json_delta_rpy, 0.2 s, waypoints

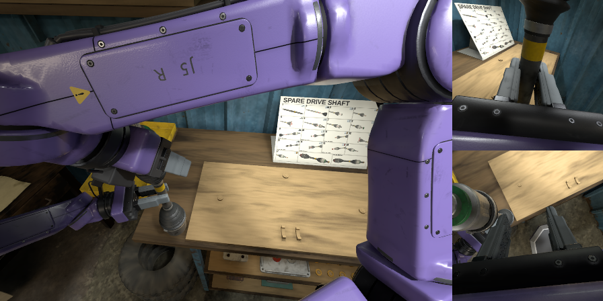R 374 -32 458, 31 -45 -84, -72 -69 10, 52. L 475 2 244, -16 -99 1, -99 16 -2, 24. Base. Head -23 45. Camera 127 -33 715, 65 -28 -71, -40 -92 0

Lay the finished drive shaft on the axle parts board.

{"right": {"position": {"x": 21.4, "y": 22.2, "z": 25.7}, "rotation": {"roll": -7.8, "pitch": -15.2, "yaw": 17.2}}, "left": {"position": {"x": -1.6, "y": 0.5, "z": 2.9}, "rotation": {"roll": -0.3, "pitch": -0.2, "yaw": 0.0}, "grip": 0.15}, "head": {"pan": 0.1, "tilt": 0.0}}
